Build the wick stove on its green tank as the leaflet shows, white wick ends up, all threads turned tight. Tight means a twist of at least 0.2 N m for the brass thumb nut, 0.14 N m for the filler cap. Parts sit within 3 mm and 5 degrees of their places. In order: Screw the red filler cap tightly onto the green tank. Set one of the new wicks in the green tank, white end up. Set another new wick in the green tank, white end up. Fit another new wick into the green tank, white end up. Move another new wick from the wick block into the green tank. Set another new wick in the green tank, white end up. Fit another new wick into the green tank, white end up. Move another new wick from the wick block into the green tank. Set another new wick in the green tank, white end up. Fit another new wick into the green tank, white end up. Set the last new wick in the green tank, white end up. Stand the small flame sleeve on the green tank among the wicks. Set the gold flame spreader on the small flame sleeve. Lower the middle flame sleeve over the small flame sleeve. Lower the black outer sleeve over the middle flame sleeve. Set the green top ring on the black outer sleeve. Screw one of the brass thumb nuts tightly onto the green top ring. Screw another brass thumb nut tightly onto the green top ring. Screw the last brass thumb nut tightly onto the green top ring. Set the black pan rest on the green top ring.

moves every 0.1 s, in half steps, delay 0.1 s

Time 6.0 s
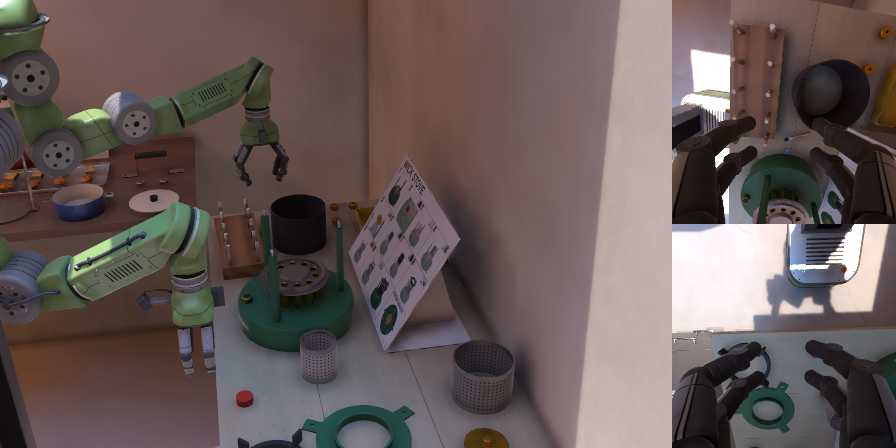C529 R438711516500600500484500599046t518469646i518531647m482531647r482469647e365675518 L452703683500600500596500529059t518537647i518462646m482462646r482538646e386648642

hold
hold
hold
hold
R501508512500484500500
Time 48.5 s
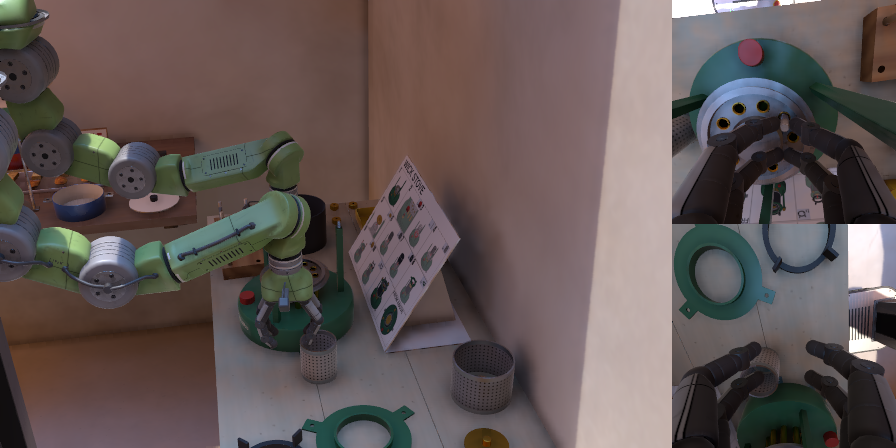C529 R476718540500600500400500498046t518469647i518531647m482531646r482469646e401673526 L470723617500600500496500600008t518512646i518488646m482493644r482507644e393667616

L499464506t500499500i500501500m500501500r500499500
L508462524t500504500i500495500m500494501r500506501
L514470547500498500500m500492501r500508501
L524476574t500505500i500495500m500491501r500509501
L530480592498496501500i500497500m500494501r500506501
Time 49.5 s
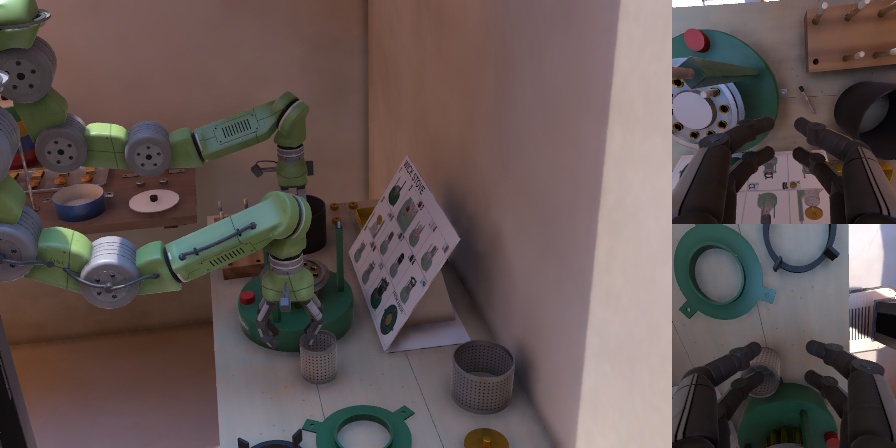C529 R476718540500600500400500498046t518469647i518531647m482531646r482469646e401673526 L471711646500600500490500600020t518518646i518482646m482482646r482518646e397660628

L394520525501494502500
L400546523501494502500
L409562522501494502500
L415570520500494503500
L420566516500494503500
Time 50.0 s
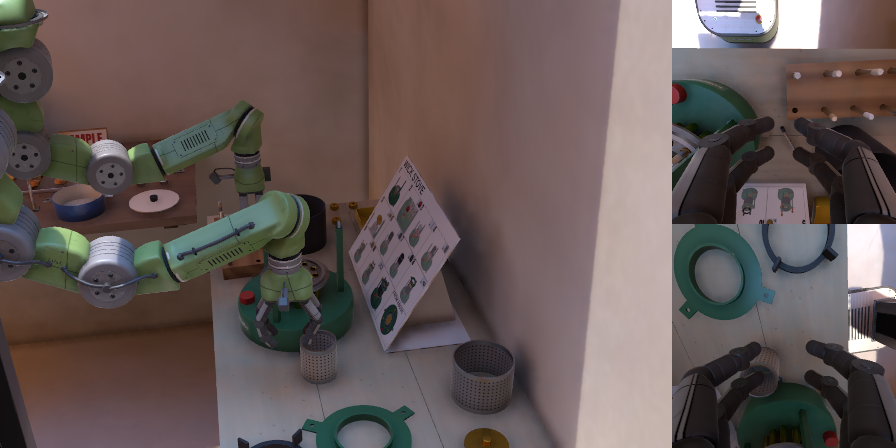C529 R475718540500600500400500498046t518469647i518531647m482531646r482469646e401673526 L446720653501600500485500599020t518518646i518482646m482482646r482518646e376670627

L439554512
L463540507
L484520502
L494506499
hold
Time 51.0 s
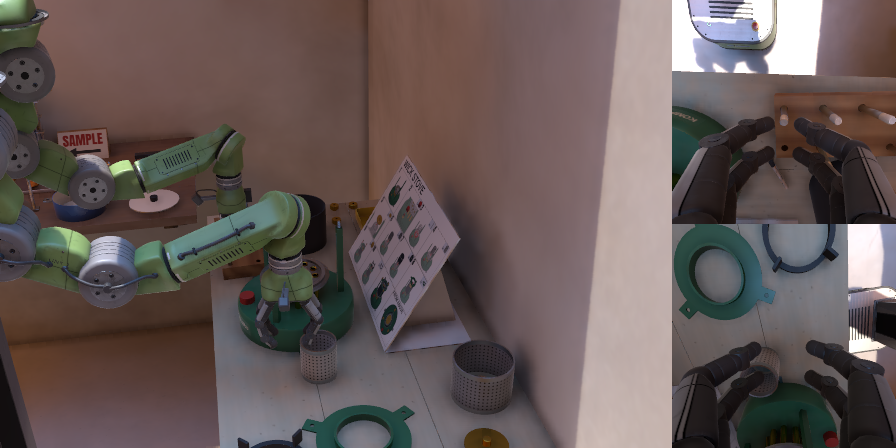C529 R475718540500600500400500498046t518469647i518531647m482531646r482469646e401673526 L435734655500600500483500599018t518517646i518483646m482483647r482517646e365677624

L499514498t500496500i500505500m500505500r500495500
L497506500t500496500i500505500m500505500r500495500
L498500501t500496500
Lt500497499i500505498m500505498r500495498
Lt500494497i500510495m500509495r500491495
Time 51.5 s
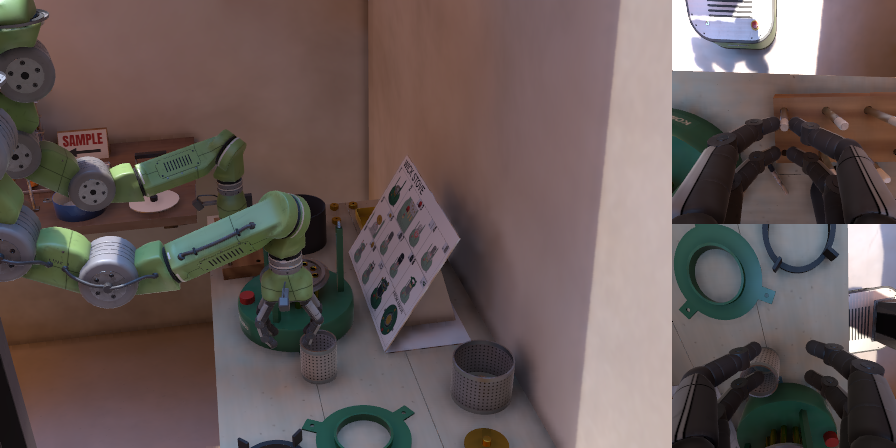C529 R475718540500600500400500498046t518469647i518531647m482531646r482469646e401673526 L435737655500600500483500599007t518512647i518488647m482490647r482510647e365678624

Lt500491496i500515493m500513494r500487494
Lt500491496i500513494
Lt500491496
R498498497 L499496498i500513495
R499498481 L499480498
R501498464500498500500 L499460498
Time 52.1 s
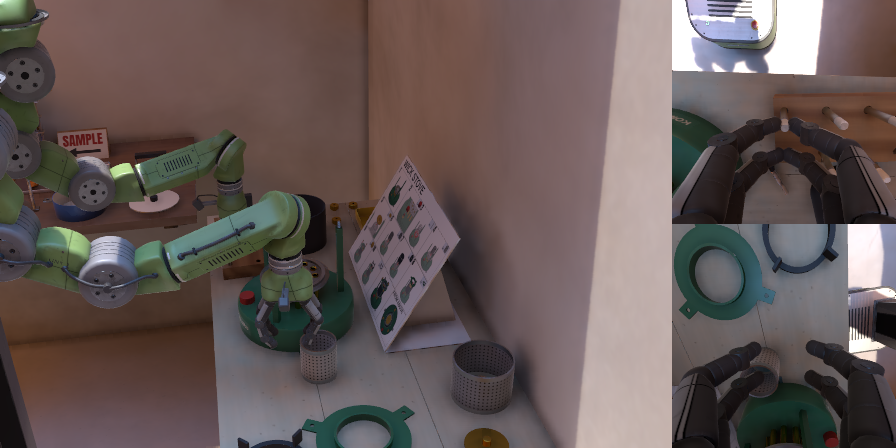C529 R475718540500600500400500498046t518469647i518531647m482531646r482469646e401673526 L435736655500600500483500599005t518511646i518490646m482494644r482506644e365678624

R504498455 L501434492
R504498458500498500500 L509416481500498500500
R502498472 L521406467
L530406453500496500500
R499500498 L536406447500496500500
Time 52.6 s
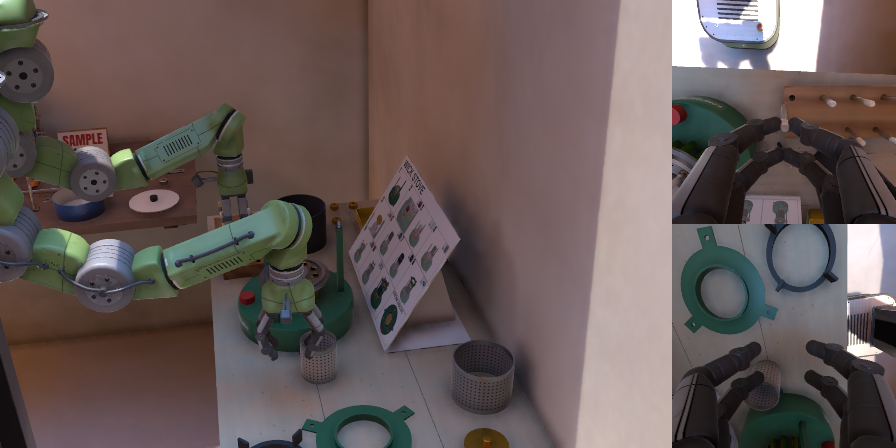C529 R476718531500600500400500496046t518469647i518531647m482531646r482469646e402673523 L439715649500600501481499598005t518511646i518490646m482494644r482506644e368670624

L536408447500496500500
L534410445498496501500
L536414441498496501500
Re503502500 L545436430500496500500e542442487
L554462421499494498500
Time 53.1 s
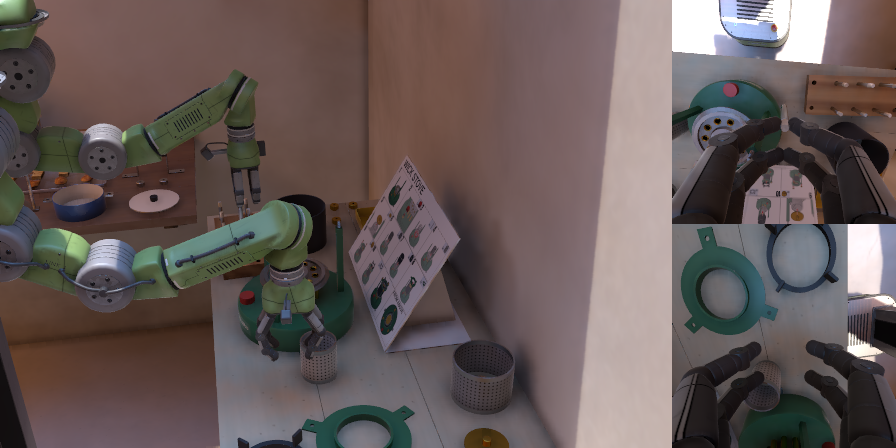C529 R476718531500600500400500496046t518469647i518531647m482531646r482469646e402673523 L450693633500600501478499597005t518511646i518490646m482494644r482506644e378656621

L558492413499494498500
Re503502500 L560516412499494498500e553496474
L560532412499494498500e550498471
L558536413499494498500
L553538420499494498500
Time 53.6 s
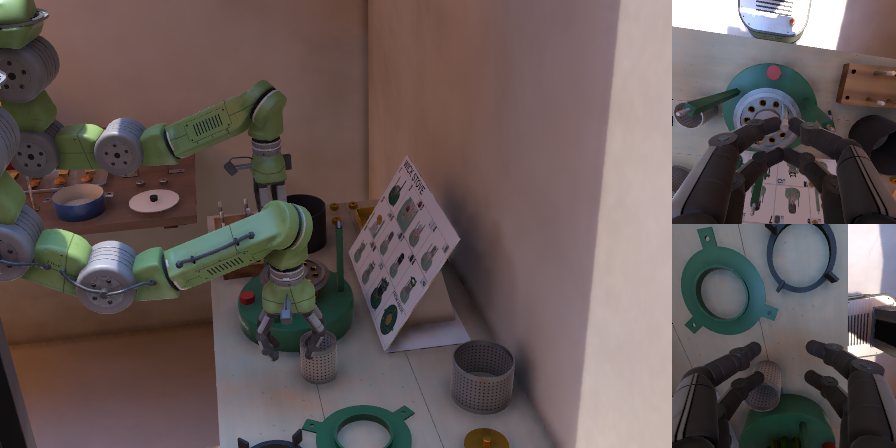C529 R477718531500600500400500496046t518469647i518531647m482531646r482469646e402674523 L466697611499600501472499596005t518511646i518490646m482494644r482506644e391654614

L547538431
L530542456498498497500
L512540479498498497500
L501526494
hold
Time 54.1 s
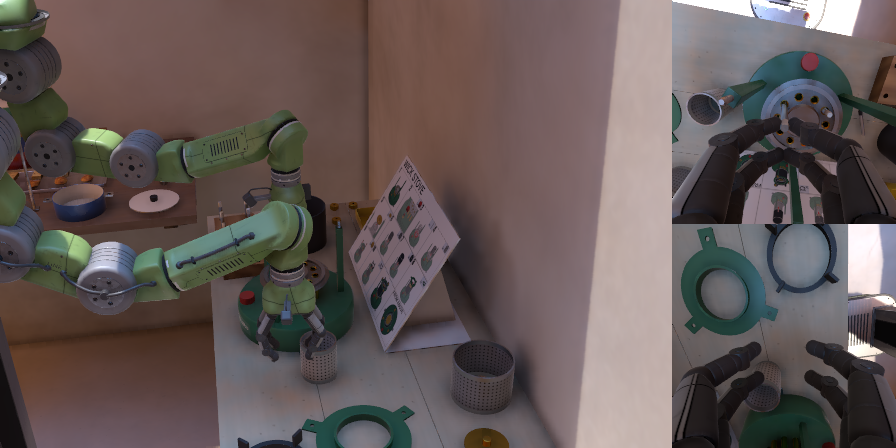C529 R477718531500600500400500496046t518469647i518531647m482531646r482469646e402674523 L473706600500600500470500595005t518511646i518490646m482494644r482506644e397657609

hold
hold
hold
L498500501
L500500503
L498500504
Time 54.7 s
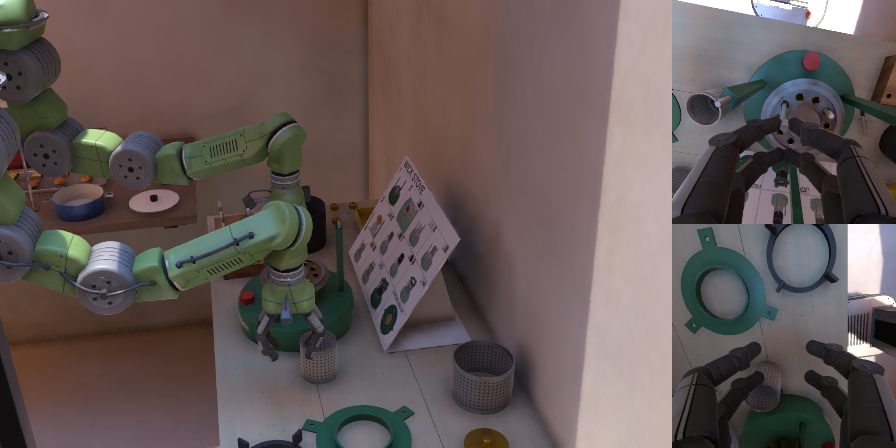C529 R477718531500600500400500496046t518469647i518531647m482531646r482469646e402674523 L473706600500600500470500595005t518511646i518490646m482494644r482506644e397658609

hold
hold
hold
L497506500
L496514501
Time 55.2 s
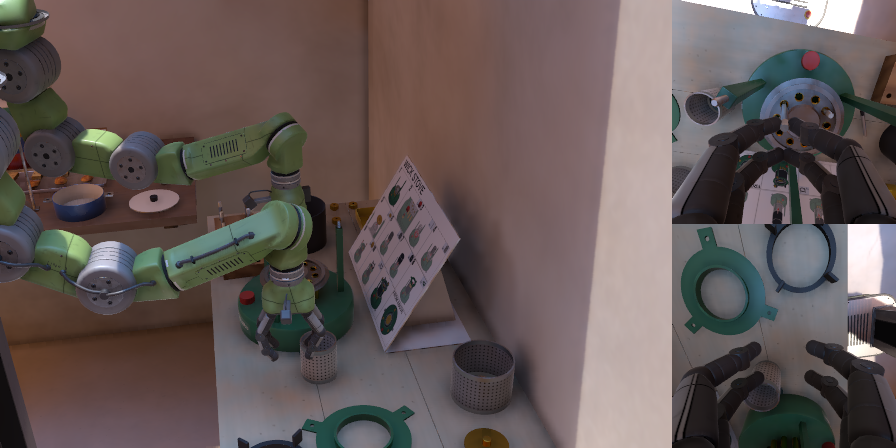C529 R477718531500600500400500496046t518469647i518531647m482531646r482469646e402674523 L473707600500600500470500595005t518511646i518490646m482494644r482506644e397659610

L496520501
L497522502
L498532501
L497546500
L497550500
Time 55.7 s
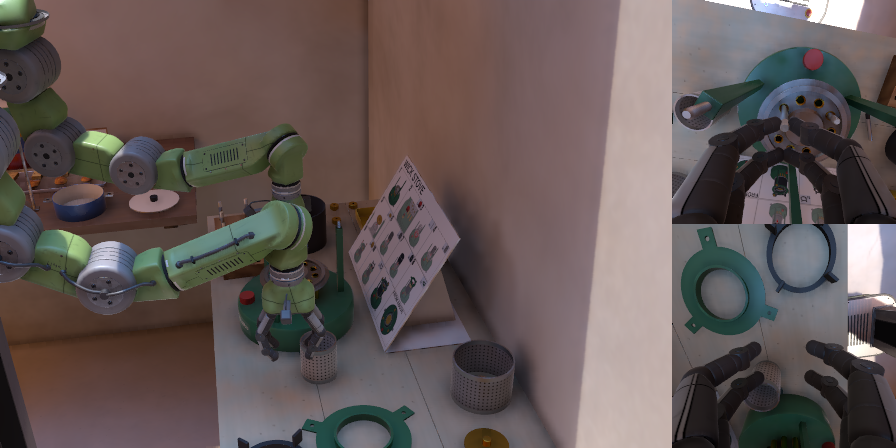C529 R477718531500600500400500496046t518469647i518531647m482531646r482469646e402674523 L473714600500600500470500595005t518511646i518490646m482494644r482506644e397661610

L497546500
L498530501
L498516501
L498504501
hold
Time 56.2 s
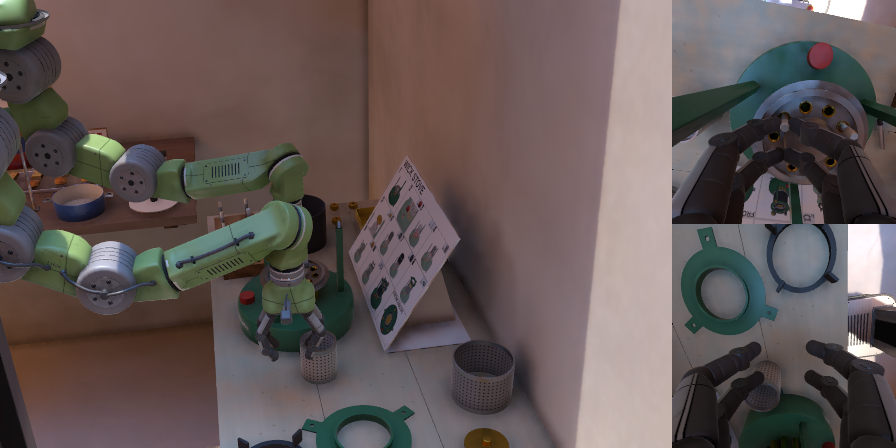C529 R477718531500600500400500496046t518469647i518531647m482531646r482469646e402674523 L473723600500600500470500595005t518511646i518490646m482494644r482506644e396666610

hold
hold
hold
L497496500
hold
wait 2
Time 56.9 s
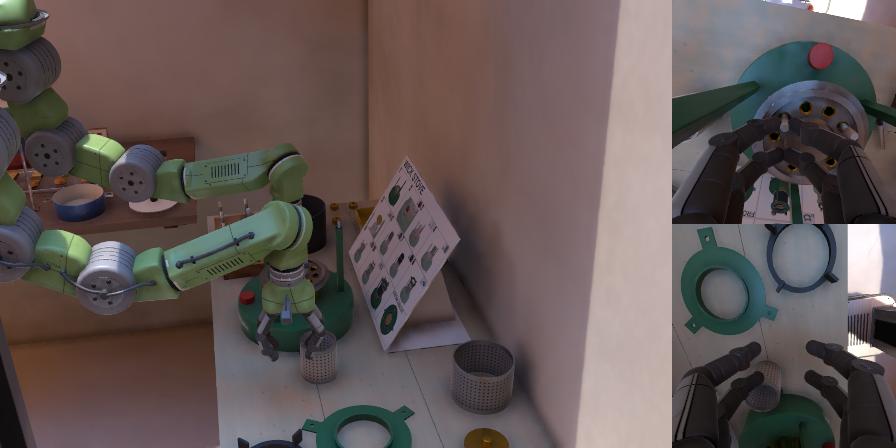C529 R477718531500600500400500496046t518469647i518531647m482531646r482469646e402674523 L473723600500600500470500595005t518511646i518490646m482494644r482506644e396666610

L497500502t500495498i500507497m500505498r500495498
Lt500499500i500501500m500501500r500499500
L497500500t500501500i500499500m500499500r500501500
L497496500t500502500i500499500m500498500r500502500
L497480500t500502500i500498500m500498500r500502500
L498464504t500499500i500501500m500501500r500499500
